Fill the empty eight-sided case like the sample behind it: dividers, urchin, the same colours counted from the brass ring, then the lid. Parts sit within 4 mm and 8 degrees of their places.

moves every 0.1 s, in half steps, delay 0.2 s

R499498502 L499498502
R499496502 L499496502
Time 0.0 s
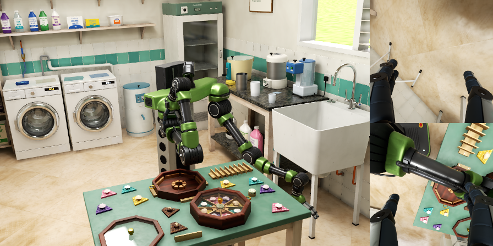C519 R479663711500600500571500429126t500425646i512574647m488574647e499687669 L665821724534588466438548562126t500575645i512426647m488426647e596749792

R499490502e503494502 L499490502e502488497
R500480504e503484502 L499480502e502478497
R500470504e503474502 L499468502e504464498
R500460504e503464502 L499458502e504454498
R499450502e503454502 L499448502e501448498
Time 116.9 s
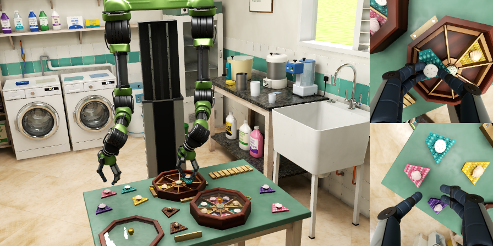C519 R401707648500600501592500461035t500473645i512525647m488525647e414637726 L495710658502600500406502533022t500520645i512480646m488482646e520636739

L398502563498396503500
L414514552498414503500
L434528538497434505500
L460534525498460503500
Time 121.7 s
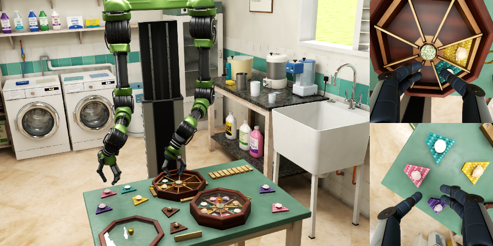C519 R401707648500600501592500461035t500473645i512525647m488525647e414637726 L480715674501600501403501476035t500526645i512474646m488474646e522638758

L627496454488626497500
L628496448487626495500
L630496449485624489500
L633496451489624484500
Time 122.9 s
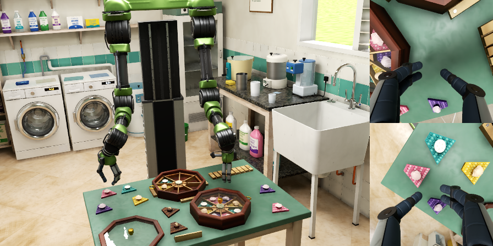C519 R401707648500600501592500461035t500473645i512525647m488525647e414637726 L546715657499600493536507593035t500527645i512474646m488474646e527632727

L628500483504628493500
L629498478499626495500
L624498475497618494500
L608502478496604495500
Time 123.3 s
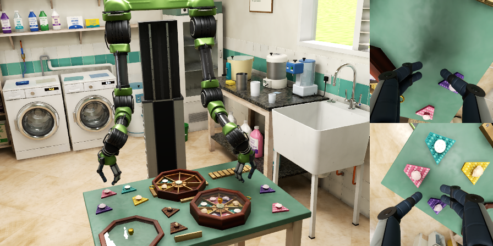C519 R401707648500600501592500461035t500473645i512525647m488525647e414637726 L567716656497600500589502545035t500527645i512474646m488474646e531633728

L585508482496582495500
L551514488496552495500
L526516492498528496500
L506514497
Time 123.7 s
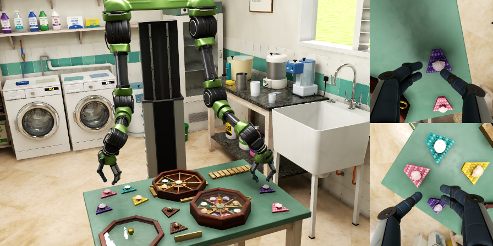C519 R401707648500600501592500461035t500473645i512525647m488525647e414637726 L584716653498600501599502490035t500527645i512474646m488474646e535633730

L501508498
hold
L500500500
hold
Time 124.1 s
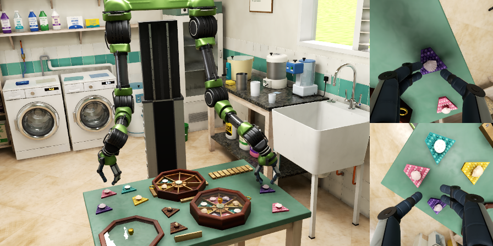C519 R401707648500600501592500461035t500473645i512525647m488525647e414637726 L589719652499600501596501473035t500527645i512474646m488474646e537632729

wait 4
L497498501
hold
hold
hold
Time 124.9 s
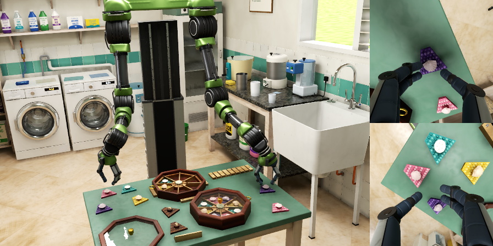C519 R401707648500600501592500461035t500473645i512525647m488525647e414637726 L589719652500600500596500473035t500527645i512474646m488474646e537632729

L500512504
L500526504t500497500i500502500m500502500
L500534504t500498500i500503500m500503500
L498532503i500502500m500502500
L499524502t500495499i500504499m500504499
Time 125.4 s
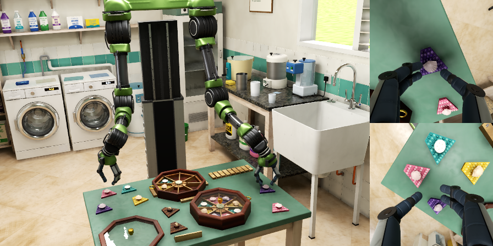C519 R401707648500600501592500461035t500473645i512525647m488525647e414637726 L589721652500600500596500473034t500526645i512475646m488474646e537632728

L499514502t500499500i500501500m500501500
Lt500497500i500503500m500503500
Lt500497501i500503501m500503501
Li500504501m500504501
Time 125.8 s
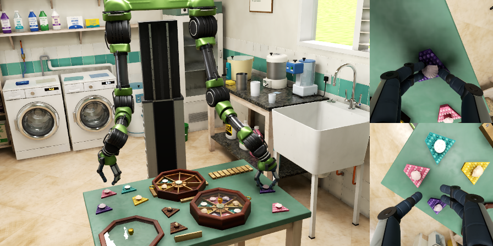C519 R401707648500600501592500461035t500473645i512525647m488525647e414637726 L589726652500600500596500473027t500522644i512478646m488478646e538631726

Lt500496500i500504500m500504500
Lt500501500i500500499m500505500
Lt500499500i500502500m500501500
Lt500495499i500504499m500503499
Lt500493498i500506499m500504499
L499500502m500505498
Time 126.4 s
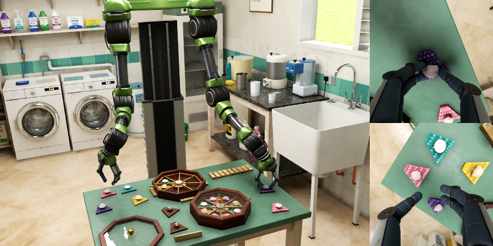C519 R401707648500600501592500461035t500473645i512525647m488525647e414637726 L589726652500600500596500473022t500520645i512480647m488481647e538631726

L498492503
L498474503
L497454505500496500500
L485430510498484499500
L466420519500468500500
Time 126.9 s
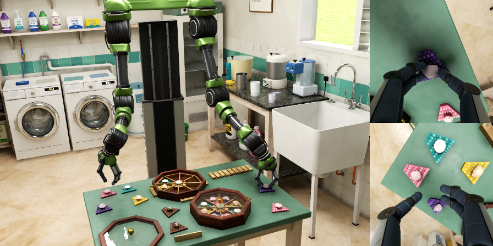C519 R401707648500600501592500461035t500473645i512525647m488525647e414637726 L589724652500600500596501473021t500520645i512481647m488482646e538631727

L431436534500440500500
L403464547500416500500
L387486547496400500500
L384494539489398498500
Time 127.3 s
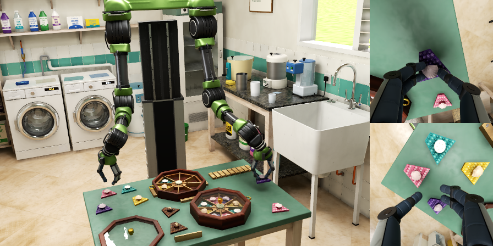C519 R401707648500600501592500461035t500473645i512525647m488525647e414637726 L582712656500600499600500495021t500520645i512481647m488482646e533634733

L387494531484400500500
L384496527481402501500
L379496524480404507500
L375496524482406510500
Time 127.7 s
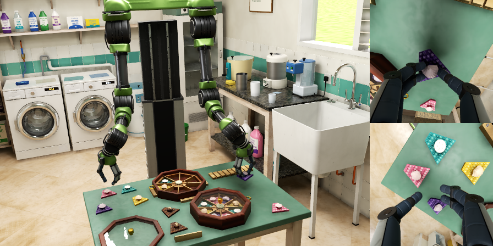C519 R401707648500600501592500461035t500473645i512525647m488525647e414637726 L565711661502600494589501545021t500520645i512481647m488482646e527636738

L369496523483410518500
L361498523485410521500
L356498524488410525500
L351498529491410527500
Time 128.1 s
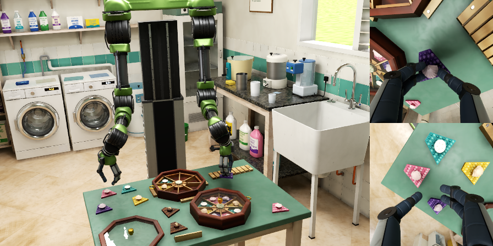C519 R401707648500600501592500461035t500473645i512525647m488525647e414637726 L541710665503598482546514588021t500520645i512481647m488482646e524637743

L350500542502410529500
L351502556511408529500
L357504569521406524500
L368508578528406519500
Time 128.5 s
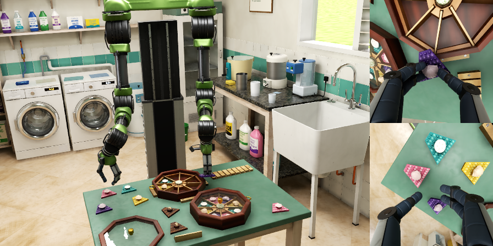C519 R401707648500600501592500461035t500473645i512525647m488525647e414637726 L516710670500598479493521598021t500520645i512481647m488482646e522637749

L395516575532418509500
L426526568528434503500
L457530546521458500500
L479530525
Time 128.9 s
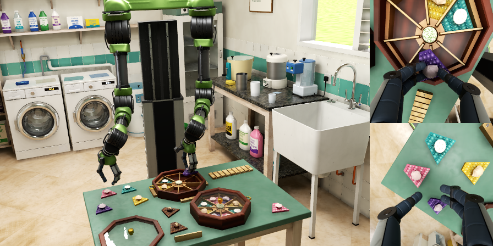C519 R401707648500600501592500461035t500473645i512525647m488525647e414637726 L496711681499600491448507585021t500520645i512481647m488482646e522638754

L493522508503492502500
L498514503
hold
L501502503
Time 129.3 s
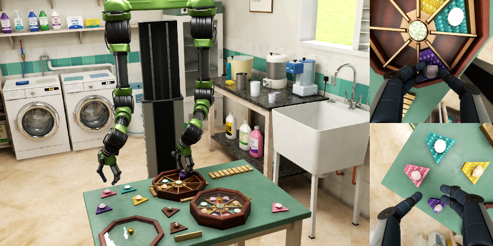C519 R401707648500600501592500461035t500473645i512525647m488525647e414637726 L491717686500600500433500575021t500520645i512481647m488482646e522638754

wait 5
L501500503
hold
hold
L502508501
L502514501
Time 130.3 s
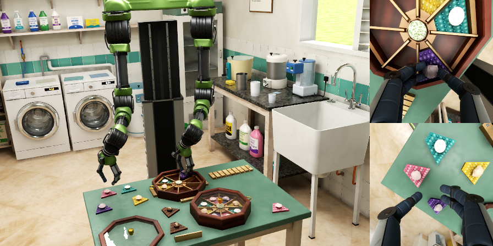C519 R401707648500600501592500461035t500473645i512525647m488525647e414637726 L491717687499600500433500574021t500520645i512481647m488482646e522638754

L503516499
L501514498
L501514498
L500516500
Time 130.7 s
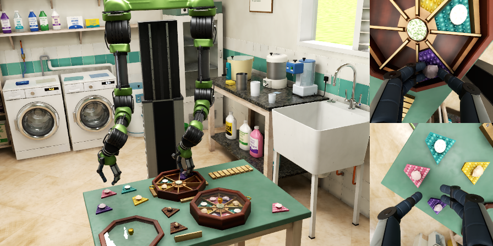C519 R401707648500600501592500461035t500473645i512525647m488525647e414637726 L491719686499600500433500575021t500520645i512481647m488482646e521638754

L499518502
L501516503
L499510502
hold
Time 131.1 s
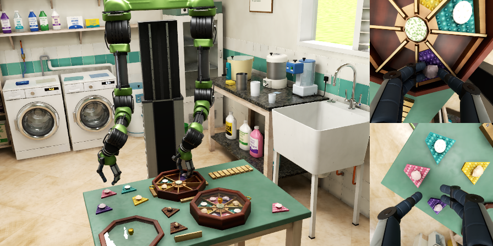C519 R401707648500600501592500461035t500473645i512525647m488525647e414637726 L491722686500600500433500574021t500520645i512481647m488482646e521638752

hold
L502500501
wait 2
Lt500497499i500503499m500502500
L501500503t500499500i500499500m500500501
Lt500501500i500498500m500498500
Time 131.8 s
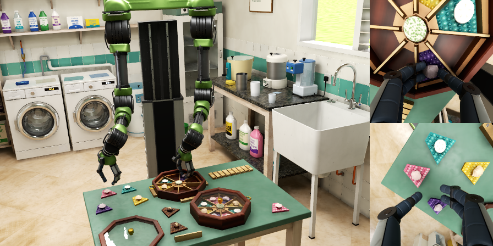C519 R401707648500600501592500461035t500473645i512525647m488525647e414637726 L491724686499600500433500575021t500520645i512481647m488482646e521638752

Lt500503500i500496500m500497500
Li500497500
hold
Li500497501m500497500
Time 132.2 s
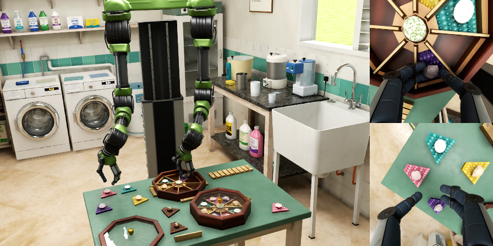C519 R401707648500600501592500461035t500473645i512525647m488525647e414637726 L491724686500600500433500575024t500522646i512480646m488481647e521638752

Li500496501
R509500501500492500500 L502490501m500497500
R520504498500478500500 L502472501i500496501m500497500
R536508493500456500500 L514456499500494500500t500503500i500492500m500494500
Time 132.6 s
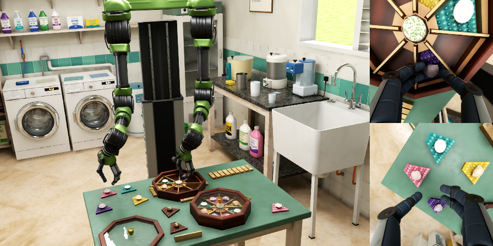C519 R401707648500600501592500461035t500473645i512525647m488525647e414637726 L491724686500600500433500575026t500523645i512480646m488480646e521638752

R552512491500434500500 L534446497500486500500i500496500m500496500
R567516488498416499500 L567450493500474500500t500503500
R578518486498402499500 L595464488500462500500i500501500
R585518482498394499500 L616476484500452500500
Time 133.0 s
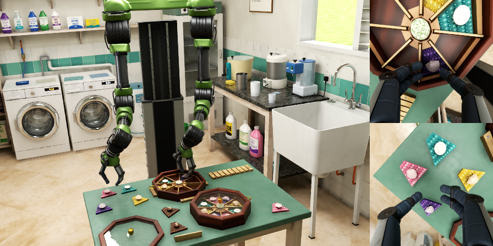C519 R405708647500600501597500476035t500473645i512525647m488525647e415637727 L492719686500600500432500573033t500525646i512474647m488476646e522638754

R589520483498390499500 L625484485501448498500
R586520483498392499500 L627486484499448497500
R582520483498398499500 L626488483499450497500
R571522486498410499500 L626486483499450497500
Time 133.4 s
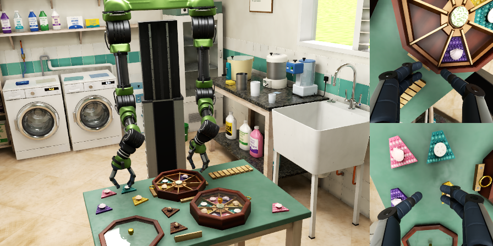C519 R418712644500600501595500533035t500473645i512525647m488525647e415637732 L508713684499600500417499556036t500527646i512474647m488474646e522638758

R555522488498428499500 L627486482501448498500
R539522493499450497500 L627486482501448498500
R520520498499472497500 L627486482501448498500
R509516501 L623486484499450497500
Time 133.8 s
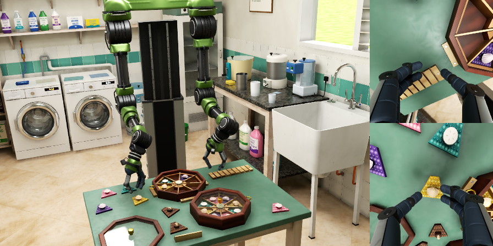C519 R433716641499600501557500582035t500473645i512525647m488525647e415638734 L532710680499600500403499525036t500527646i512474647m488474646e523638756

R501512503 L615486486499454497500
R499506502 L597488489499460497500
L575490491500470500500
L548494493500480500500
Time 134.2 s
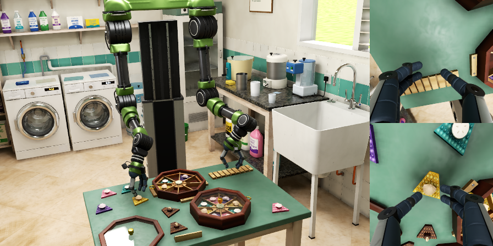C519 R435719640500600501546499589035t500473645i512525647m488525647e415638733 L551708677499600500400499499036t500527646i512474647m488474646e527637750

L525496496
hold
hold
hold
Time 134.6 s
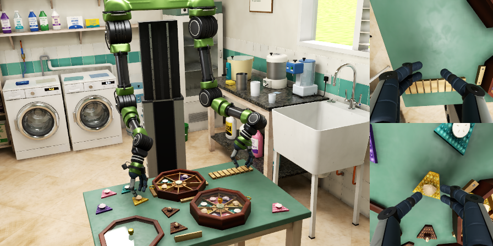C519 R435720640500600501546499589035t500473645i512525647m488525647e415638733 L564707676499600500402499481036t500527646i512474647m488474646e530637747

hold
hold
L496498502
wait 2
L497498501
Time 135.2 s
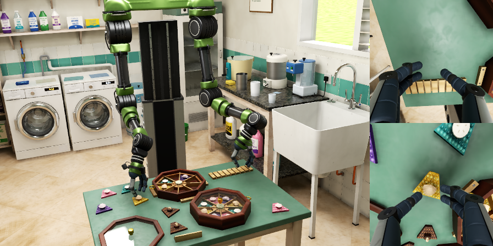C519 R435720640500600501546499589035t500473645i512525647m488525647e415638733 L564707676499600500402499481036t500527646i512474647m488474646e530637747

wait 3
R498504496
R496510491t500503500i500498500m500498500
R496520491t500503499
R497526494t500502500i500498500m500498500
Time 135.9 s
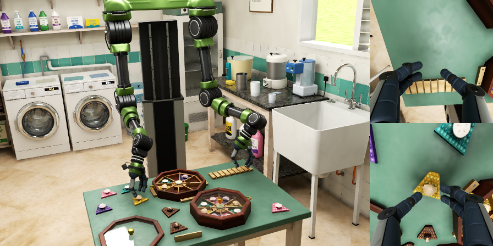C519 R435720640500600501546499589035t500473645i512525647m488525647e416638733 L564707676499600500402499481036t500527646i512474647m488474646e530637747

R498528499t500502500i500498500m500498500
R499526502t500499500i500500501m500500501
R499520502t500500501i500499500m500499500
R499514502t500504500i500496500m500496500
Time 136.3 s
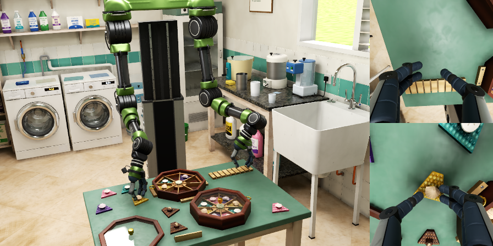C519 R435724639500600501546499589030t500476645i512523647m488523647e416637730 L564707676499600500402499481036t500527646i512474647m488474646e530637747

Ri500494500m500494500
Rt500505500
Rt500505500i500500499m500495500
Rt500501500i500498500m500499500
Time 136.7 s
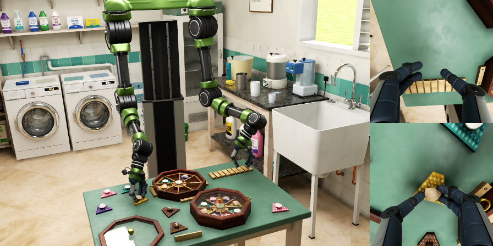C519 R435726639500600500546500589024t500479645i512521647m488520647e417637729 L564707676499600500402499481036t500527646i512474647m488474646e530637747

Rt500503499i500495499m500496499
Rt500505498i500493498m500494498
R498502503
R498494503
R498478503
R501458503
R511434509500494500500
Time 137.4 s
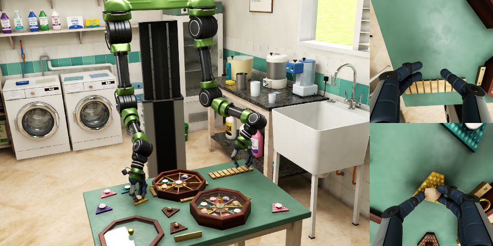C519 R435726639500600501546499589022t500480645i512520646m488518646e417637730 L564707676499600500402499481036t500527646i512474647m488474646e530637747

R528422519500484500500
R559436534500468500500
R589462550500454500500
R607484558500444500500
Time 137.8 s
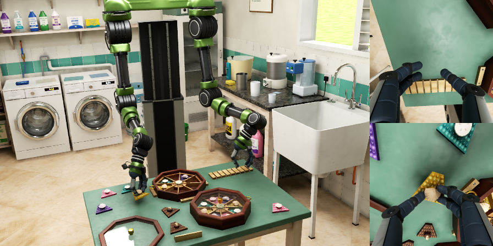C519 R437717640500600500543500590022t500480645i512520646m488518646e415638734 L564707676499600500402499481036t500527646i512474647m488474646e530637747

R614496562500438500500
R616498563501438498500
R615500565501438498500
R618498564499438497500
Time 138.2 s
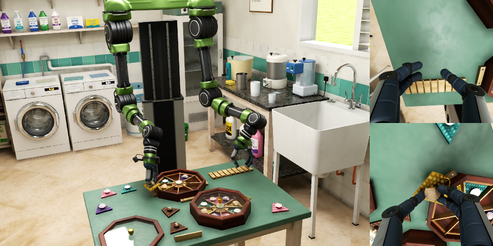C519 R453712649499600500515500599022t500480645i512520646m488518646e414638739 L564707676499600500402499481036t500527646i512474647m488474646e530637747

R616500563499438497500
R618500564501438498500
R616500563501438498500
R614500562501438498500
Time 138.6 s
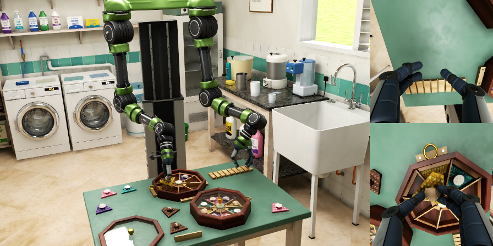C519 R471712658499600500483500598022t500480645i512520646m488518646e413638739 L564707676499600500402499481036t500527646i512474647m488474646e530637747

R607502558501442498500
R590510548501452498500
R566520538501464498500
R540524523501478498500
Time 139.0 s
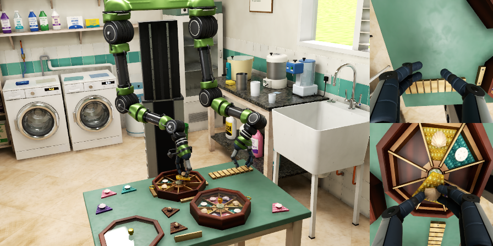C519 R492712670499600500445500583022t500480645i512520646m488518646e417638737 L564707676499600500402499481036t500527646i512474647m488474646e530637747

R516522512
R504516505
R499512502
hold
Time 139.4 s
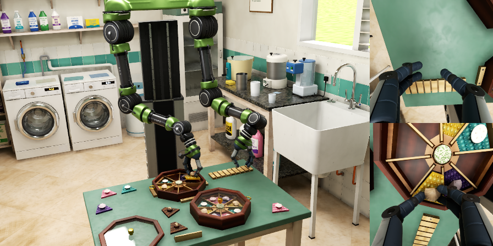C519 R501716675499600500432499573022t500480645i512520646m488518646e421637734 L564707676499600500402499481036t500527646i512474647m488474646e530637747

hold
hold
hold
hold
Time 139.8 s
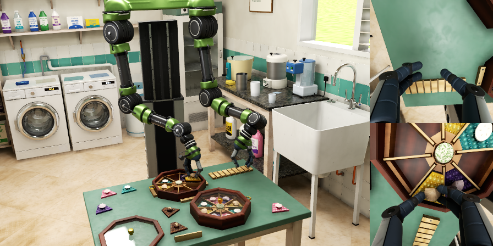C519 R502717675500600500432500573022t500480645i512520646m488518646e421637734 L564707676499600500402499481036t500527646i512474647m488474646e530637747

hold
R496498502
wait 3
R499506502
R499514502
R497516501
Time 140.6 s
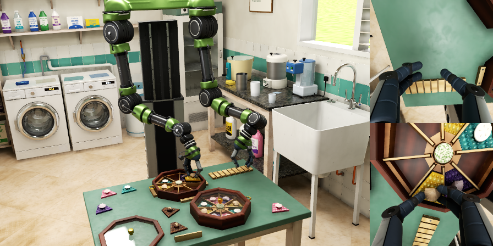C519 R501717675500600500432500573022t500480645i512520646m488518646e421637734 L564707676499600500402499481036t500527646i512474647m488474646e530637747

R496514500
R496514500
R497516501
R499518502
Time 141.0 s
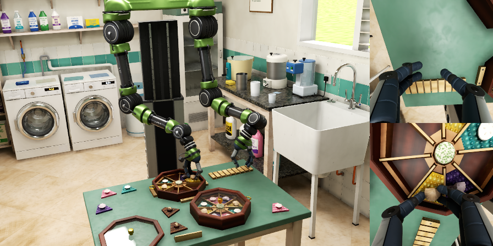C519 R501720675500600500432499573022t500480645i512520646m488518646e421637734 L564707676499600500402499481036t500527646i512474647m488474646e530637747

R499516502
hold
R499504502
hold
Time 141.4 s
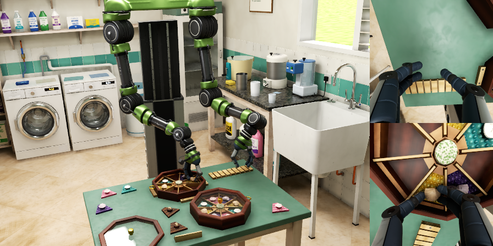C519 R501723675499600500432499573022t500480645i512520646m488518646e422637733 L564707676499600500402499481036t500527646i512474647m488474646e530637747

R497500501
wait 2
Rt500503499i500498499m500498499
Rt500501500i500499500m500499500
Rt500499500i500502500m500502500
Rt500497500i500503500m500503500
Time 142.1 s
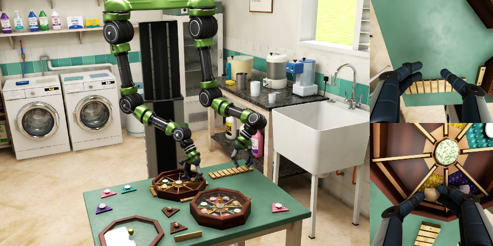C519 R501724675500600500432499573022t500479645i512519646m488518646e422637733 L564707676499600500402499481036t500527646i512474647m488474646e530637747

Ri500503500m500503500
hold
R498488503i500503501
R498470503m500502500
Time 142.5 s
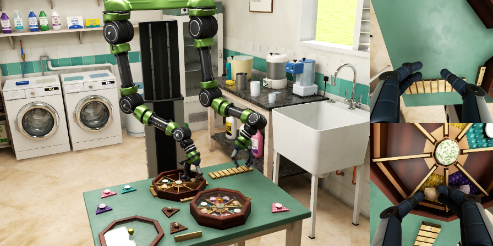C519 R501724674500600500432500573026t500477645i512520646m488520646e422637733 L564707676499600500402499481036t500527646i512474647m488474646e530637747

R481456501501508498500t500497500i500507500m500506500
R453452498501522498500i500504500
R415464494500542500500
R387478491500556500500
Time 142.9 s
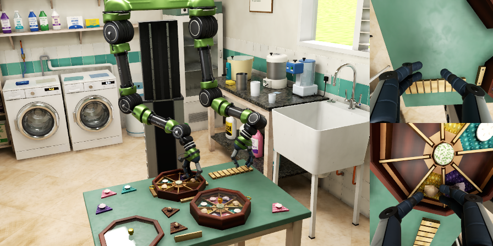C519 R501720675500600500432500574030t500476645i512524647m488522646e421637734 L564707676499600500402499481036t500527646i512474647m488474646e530637747

R371492491499566502500
R364498490499570502500
R363500489499572502500
R363500489499572502500
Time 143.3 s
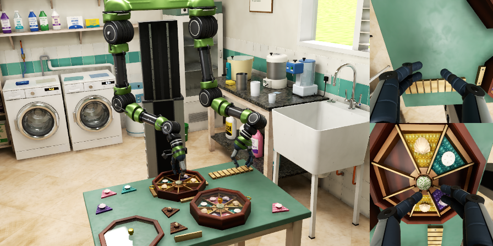C519 R481715673500600501461499592036t500473645i512526646m488526646e411638741 L564707676499600500402499481036t500527646i512474647m488474646e530637747

R363502489499570502500
R363502492499570502500
R363500492499570502500
R362500491499572502500
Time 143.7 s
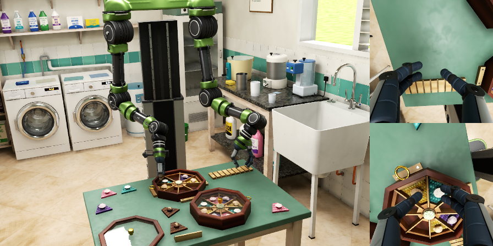C519 R458715671501600501502499600036t500473645i512526646m488526646e404637750 L564707676499600500402499481036t500527646i512474647m488474646e530637747

R363500489499570502500
R366502491501570503500
R380504492501562503500
R397508493501554503500
